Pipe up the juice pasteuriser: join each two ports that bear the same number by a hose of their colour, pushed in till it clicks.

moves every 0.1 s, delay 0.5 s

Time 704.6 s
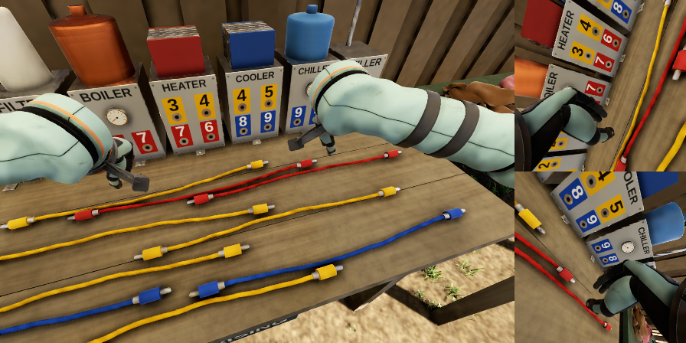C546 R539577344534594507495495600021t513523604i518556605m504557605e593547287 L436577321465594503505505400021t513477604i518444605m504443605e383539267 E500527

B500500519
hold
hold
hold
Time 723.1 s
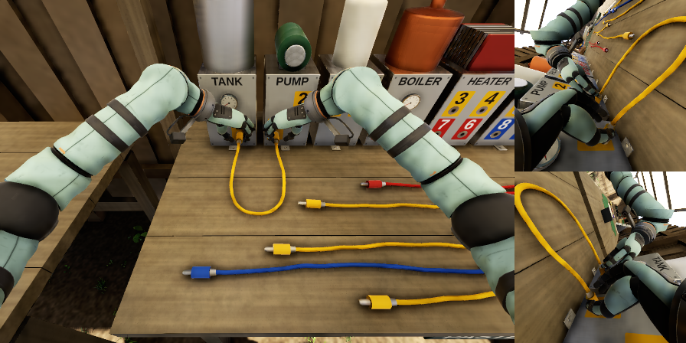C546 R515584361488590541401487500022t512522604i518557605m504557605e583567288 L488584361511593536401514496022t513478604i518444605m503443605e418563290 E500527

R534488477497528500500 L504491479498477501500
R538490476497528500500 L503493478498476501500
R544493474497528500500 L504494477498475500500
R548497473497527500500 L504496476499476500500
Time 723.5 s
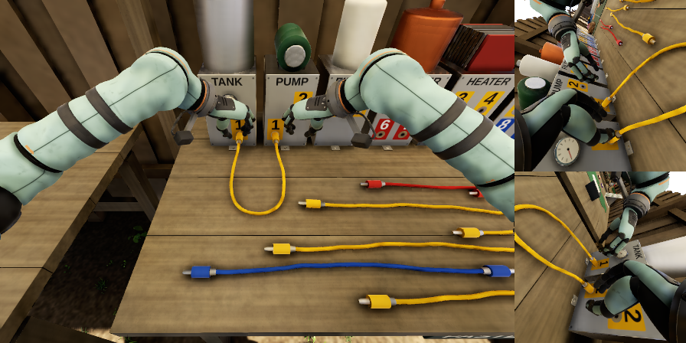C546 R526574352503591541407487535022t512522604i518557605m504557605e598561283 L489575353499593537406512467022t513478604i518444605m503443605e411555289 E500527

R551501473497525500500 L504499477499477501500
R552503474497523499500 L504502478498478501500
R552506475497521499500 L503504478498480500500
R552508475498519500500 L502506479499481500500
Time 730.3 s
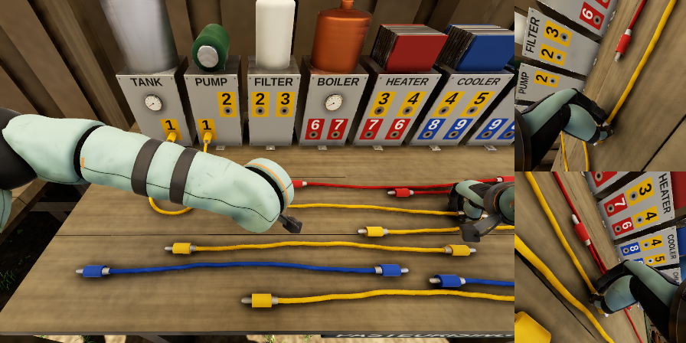C545 R604597314534594503507495600007t513531603i518549604m504553605e631533232 L490597321466594508493506400009t513473604i517454606m503450605e430538294 E500527

R499474499500498500500 L498475498500501500500e496491498
R499459498500494500500t501509497i500494498m500494498 L499460498500505500500t501487496i501510496m500505498
R498452498500489500500t501511497i500492498 L499452497500510500500
R492455501500481500500t501513495i500491497m500493497 L497455498500517500500
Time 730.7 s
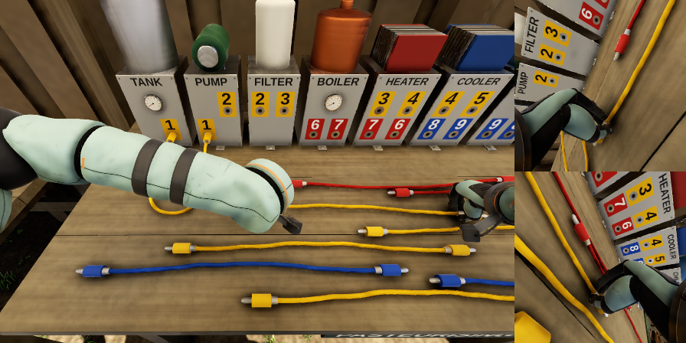C546 R604597314534594503507495600007t513532603i518550604m504553605e631533232 L490597321466594508493506400007t513472604i516454606m504450605e430538294 E500527

R484464503500474500500t501515494i499490496m500492497 L494465499500523500500t501485495i499512495m500506498
R471472507500472500500t501516494i499489496 L490473502500525500500t501483494i499513495m500507498
R459476510500471500500 L485478505500526500500t501481493i499514494m500507497
R451479511500471500500 L482480507500527500500
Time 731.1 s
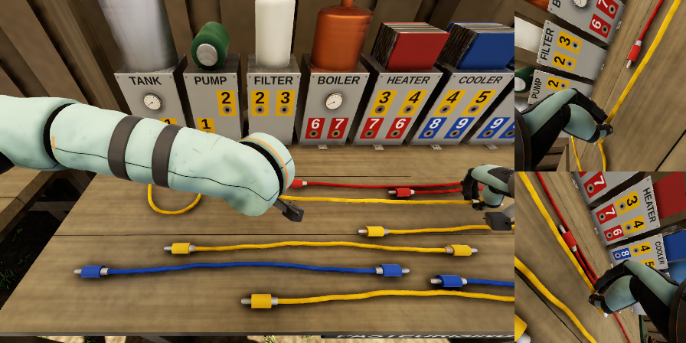C546 R604584313534594505500495600007t513531603i518550605m503553605e630527228 L490584320467594509487505401007t513472604i517454606m504450605e428533292 E500527

R447481512501472500500 L481481508500527500500m501507497
R444484511501473500500e498527547 L484484508501525500500
R443487511501475501500e491525551 L487487508501523499500e480519490
R442489511502477502500 L490490507501521499500
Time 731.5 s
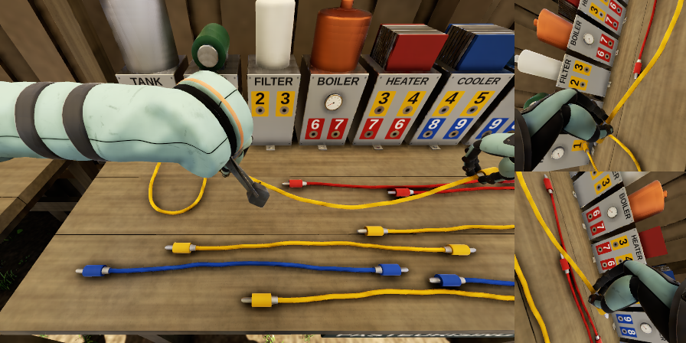C546 R594570316530594517462495592007t513531604i518549605m503552605e628523224 L487569321472594520454505411007t513472604i518455606m503451605e416532289 E500527

R442493510502479502500 L493493508502520499500
R442494509502481502500 L497494508502518498500
R441496509502482503500 L500497506502517497500
R441498509502483503500 L502499506502516497500
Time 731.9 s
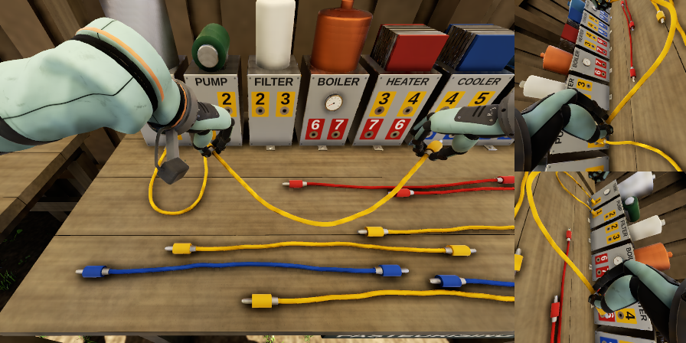C545 R570562322520594529427495568007t513531604i518549605m503552605e629533239 L480562325482594530423506436007t513472604i519455606m504451605e401539283 E500527

R441500509503484503500 L504500507502515497500
R442502510503484504500 L505501508502514497500
R444503513502485504500 L505503511502514497500
R448507520502487504500 L505508518502513497500
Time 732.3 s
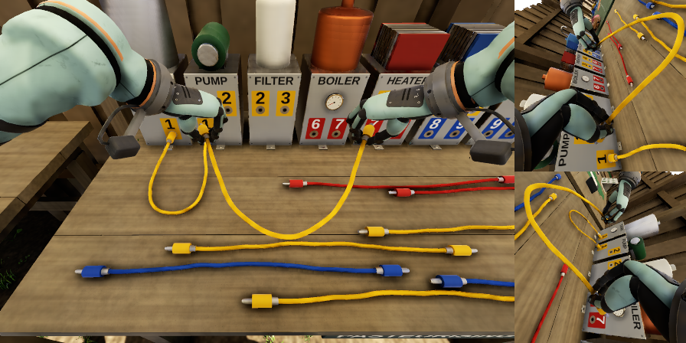C546 R544559327507593535410491542007t513531604i518549605m503552605e621541261 L479559329495593535408510462007t513472604i519455606m504451605e396545280 E500527

R456512527502489503500 L504512525502510498500
R475516534502494502500 L502516532502506499500
R493518537 L501517535
R502515529501500501500 L501513528
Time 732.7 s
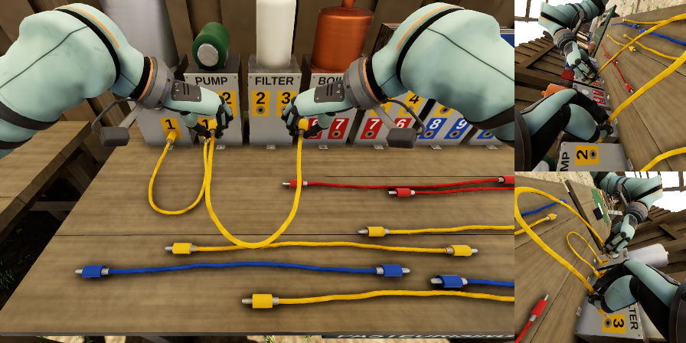C546 R517560332493592538402486517007t513531604i518549605m503552605e605548279 L481560333508592538402515484007t513472604i519455606m504451605e397551281 E500527

R504509519 L502507518
R503503509 L501501507
hold
L500498499
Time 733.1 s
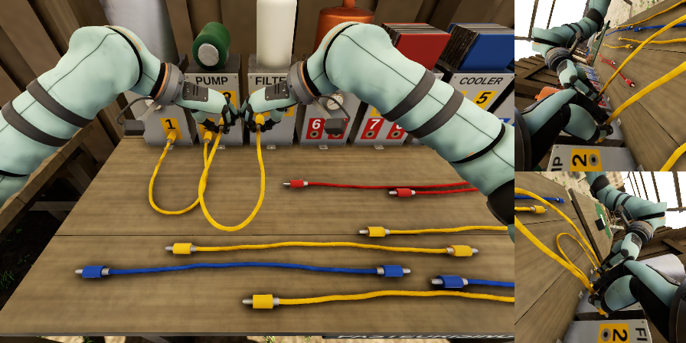C546 R501566345485591538401483503007t513531604i518549605m503552605e587554289 L483567346516591538402518498007t513472604i519455605m504451605e404558284 E500527

hold
hold
hold
R501499499
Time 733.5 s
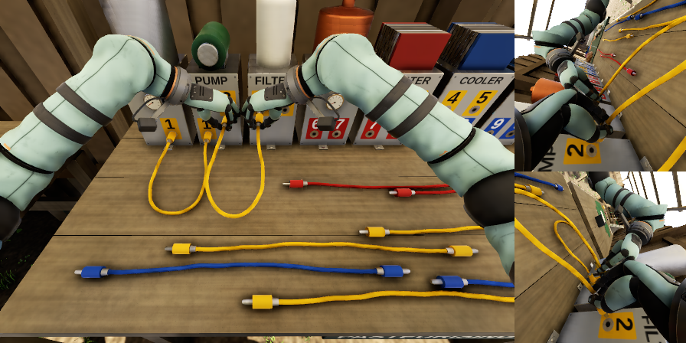C546 R501570353485591538402482502007t513531604i518549605m503552605e581557291 L483570353516591538402518498007t513472604i519455605m504450605e409561287 E500527

L501497498
R501498499
hold
hold
R501500504 L499498506
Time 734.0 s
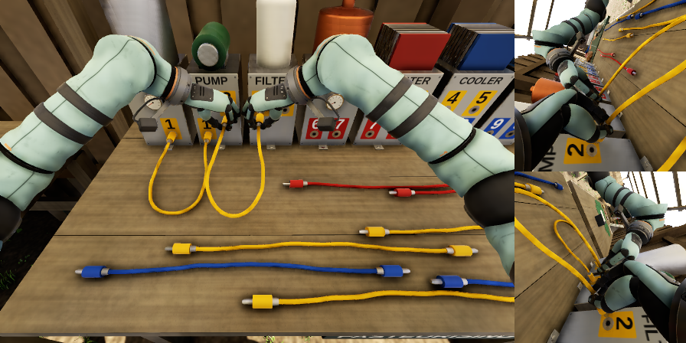C546 R501570353485591538402482503007t513531604i518549605m503552605e581557291 L483570353515591539402518497007t513472604i519455605m504450605e409561287 E500527

R500502510 L498498512
R500502510 L500498511
R501500507 L500498507
R500498505 L500498505
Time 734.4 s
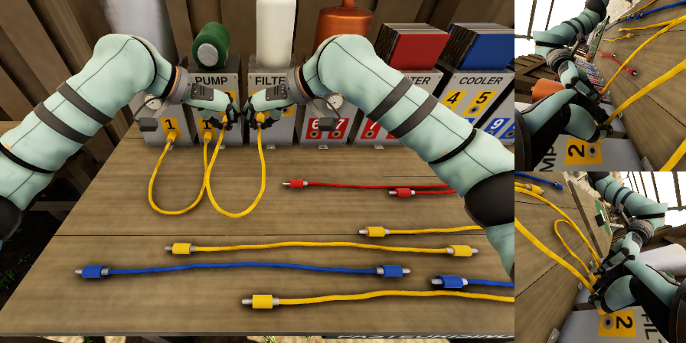C546 R502570353485591538402482503007t513531604i518549605m503552605e582557291 L483570353515591539402518497007t513472604i519455605m504450605e409560287 E500527

R500497504 L500498505
R502497504500499500500 L501499504500499500500
R502498503500496500500 L501500503500498500500
R503498503501494500500 L501501504500497500500
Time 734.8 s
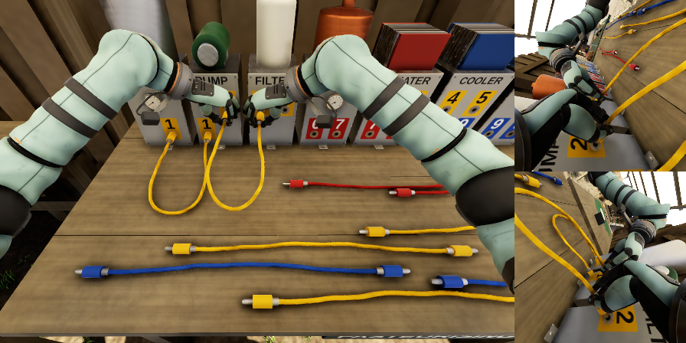C546 R502571357485591538402482503007t513531604i518549605m503552605e579557291 L482570358516591538402518498007t513472604i519455605m504450605e412560288 E500527

R504498504500494500500 L501501504500497500500
R503499504 L501501504500498500500
R502500503500499500500
hold
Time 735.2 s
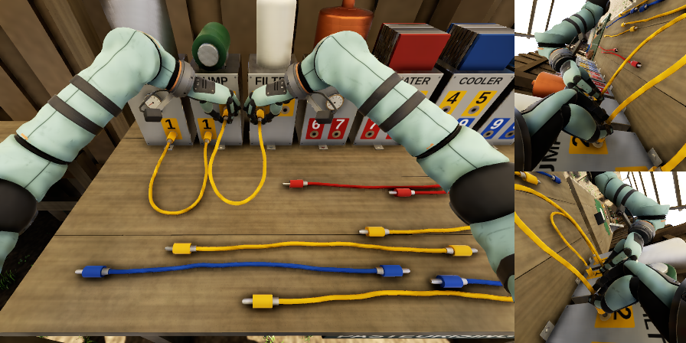C546 R502571360484591538402482501007t513531604i518549605m503552605e577557292 L483570360515591538402518497007t513473604i519455605m504451605e414559290 E500527

hold
hold
R500501505t501520492i499487495m501491497 L499501505t501477491i497515493m500509497
R501501508t502525488i499484493m501489496 L499502508t502472487i497519490m500511495
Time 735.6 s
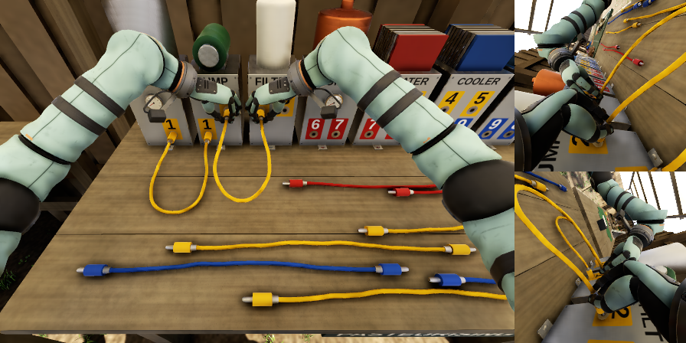C545 R503571361481591537402482494007t514531604i518549605m503552605e575557294 L483570362514591539402518494007t514473604i519455606m504451605e415560291 E500527

R501501509t502526487i498483492m501489495 L499502510t502471486
R502500509m500488495 L498501510
R503502511 L497503512t501471486i496519490
R503504513 L496504514
R503505515 L496505516
